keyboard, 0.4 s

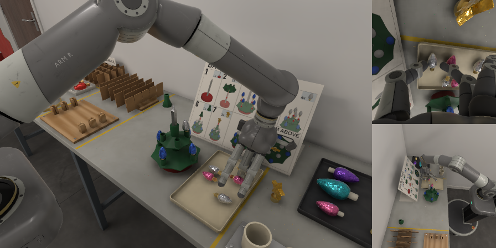R 182 535 541, -16 99 1, -54 -8 -84, 28, tips 0 -27 175, 30 121 161, 0 25 177, -30 123 158. Base. Camera 571, -1 56 83, 100 2 0

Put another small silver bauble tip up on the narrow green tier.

> f4 thumb 0 0 1 index 0 2 -1 middle 0 1 1 ring 0 0 -1
